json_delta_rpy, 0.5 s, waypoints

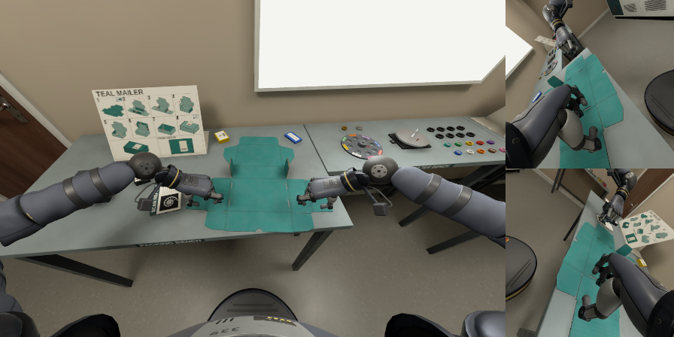R 410 -198 909, 1 9 -100, 11 99 9, 29, tips 16 16 107, 16 78 108, 6 43 74, -10 40 66, -21 39 60. L 418 152 909, 1 -10 -100, -7 99 -10, 29, tips 16 -16 107, 16 -78 108, 6 -43 74, -10 -40 66, -21 -39 60. Base. Head 0 48. Camera 127 0 1410, 67 0 -74, 0 -100 0

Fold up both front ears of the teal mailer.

{"right": {"position": {"x": -11.2, "y": -6.1, "z": -54.0}, "rotation": {"roll": -0.1, "pitch": 0.4, "yaw": 0.1}, "thumb": {"thumb_x": 0.1, "thumb_y": 0.1, "thumb_z": 0.0}, "index": {"index_x": -0.4, "index_y": 0.0, "index_z": -0.1}, "ring": {"ring_x": -0.1, "ring_y": 0.1, "ring_z": -0.5}, "little": {"little_x": 0.3, "little_y": -0.3, "little_z": 0.7}}, "left": {"position": {"x": -10.7, "y": 6.8, "z": -54.0}, "rotation": {"roll": 0.4, "pitch": -0.1, "yaw": 0.0}, "thumb": {"thumb_x": 0.1, "thumb_y": -0.1, "thumb_z": 0.0}, "index": {"index_x": -0.3, "index_y": 0.2, "index_z": -0.6}, "middle": {"middle_x": 0.0, "middle_y": 0.0, "middle_z": 0.4}, "ring": {"ring_x": 0.0, "ring_y": 0.0, "ring_z": 0.1}, "little": {"little_x": 0.3, "little_y": -0.2, "little_z": 0.0}}}
